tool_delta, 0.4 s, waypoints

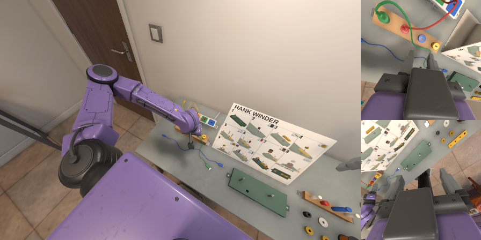R 455 329 33, 0 100 0, 48 0 -88, 94. L 75 594 316, 23 95 21, 96 -18 -22, 36. Base. Camera 712, 0 82 57, 100 0 0

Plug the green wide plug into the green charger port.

R499500499500500500500 L456615494494447453500 B500500500
